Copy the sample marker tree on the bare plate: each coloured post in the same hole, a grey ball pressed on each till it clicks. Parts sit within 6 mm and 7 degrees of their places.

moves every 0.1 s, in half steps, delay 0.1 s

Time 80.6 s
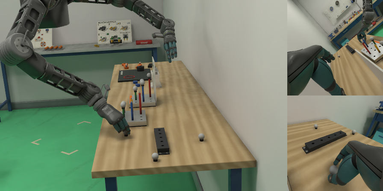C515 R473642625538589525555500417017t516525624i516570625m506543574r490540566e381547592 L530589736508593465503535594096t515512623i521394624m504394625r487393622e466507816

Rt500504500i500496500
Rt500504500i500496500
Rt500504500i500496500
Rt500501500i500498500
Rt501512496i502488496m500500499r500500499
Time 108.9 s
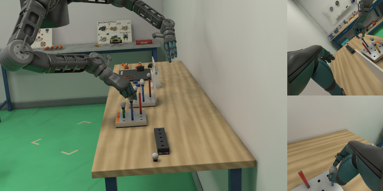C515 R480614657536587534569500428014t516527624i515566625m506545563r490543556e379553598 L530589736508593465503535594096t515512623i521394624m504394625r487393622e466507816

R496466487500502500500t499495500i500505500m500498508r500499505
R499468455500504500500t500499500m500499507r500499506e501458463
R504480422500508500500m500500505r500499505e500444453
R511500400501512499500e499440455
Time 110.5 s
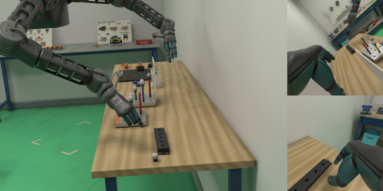C515 R489622586549585519536500407022t515521624i515573625m506543574r490540566e379536585 L530589736508593465503535594096t515512623i521394624m504394625r487393622e466507816

R516526397500516500500
R519530403500514500500
R521532414499512499500e537524507
R522536439500510500500e535528511
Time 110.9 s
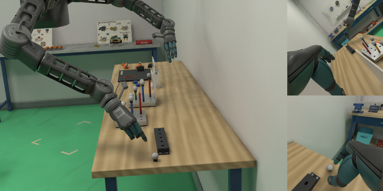C515 R493628565552584514526500403022t515521624i515573625m506543574r490540566e384538586 L530589736508593465503535594096t515512623i521394624m504394625r487393622e466507816

R521532461500506500500e532530514
R513520485e517522512
Re505508506
R500502500
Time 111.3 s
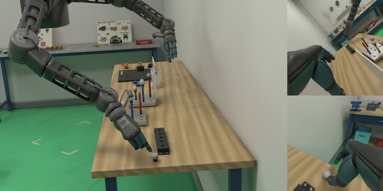C515 R496633559553584513523500403022t515521624i515573625m506543574r490540566e390544588 L530589736508593465503535594096t515512623i521394624m504394625r487393622e466507816

hold
hold
R508512503
R517524503
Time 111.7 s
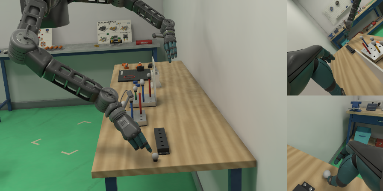C515 R496633558553584512523500403022t515521624i515573625m506543574r490540566e390544588 L530589736508593465503535594096t515512623i521394624m504394625r487393622e466507816

R524534505
R524532505
R520530504
R514522503
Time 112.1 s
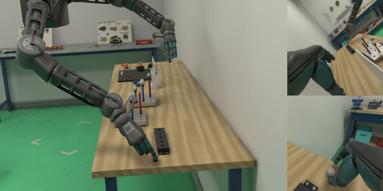C515 R501639559553584512523500403022t515521624i515573625m506543574r490540566e394550592 L530589736508593465503535594096t515512623i521394624m504394625r487393622e466507816

R507514502
hold
hold
hold
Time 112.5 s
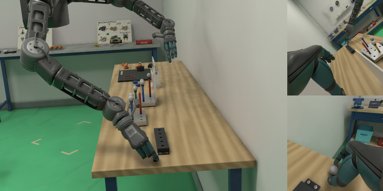C515 R502642560553584512523500403022t515521624i515573625m506543574r490540566e397553595 L530589736508593465503535594096t515512623i521394624m504394625r487393622e466507816

Rt500504500i500496500
hold
hold
Rt500503500i500496500
hold
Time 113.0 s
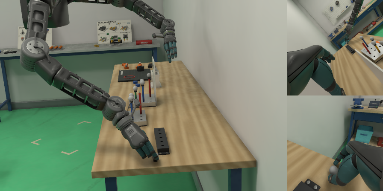C515 R502642560553584512522500403017t516525624i515569625m506543574r490540566e397553595 L530589736508593465503535594096t515512623i521394624m504394625r487393622e466507816

Ri500496500
Rt500502500i500496500
Ri500496500
Rt500503500i500496500
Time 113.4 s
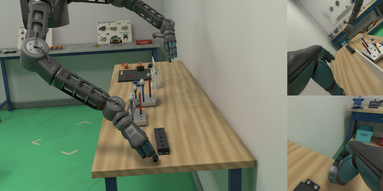C515 R502642560553584512522500403012t516527624i516565625m507543574r490540566e397553595 L530589736508593465503535594096t515512623i521394624m504394625r487393622e466507816

Ri500498500
Rt500506499i501493498
Rt501519494i503480492m500500497r500500498
Rt503532487i506468485r500500497
Rt504535485i507467483m500500497
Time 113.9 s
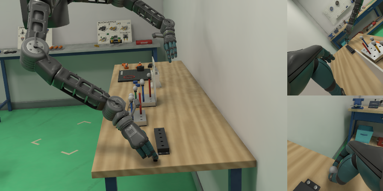C515 R502642560553584512522500403010t516528624i516562625m507543573r490540565e397552595 L530589736508593465503535594096t515512623i521394624m504394625r487393622e466507816

R501496501m500500497r500500497
R500482508t504535484m500500497r500500497
R498464518500496500500m500500497e481474477
R494454549500492500500m500500497r500500497e471466472
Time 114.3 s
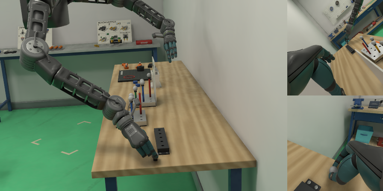C515 R502640560553584512522500403008t516529624i516560624m507544569r490541561e396552594 L530589736508593465503535594096t515512623i521394624m504394625r487393622e466507816

R490454583500486500500e464468476
R489458609500482500500i507467483m500500497r500501497e464474485
R489462614500480500500e468480489
R489462614500478500500e475482491
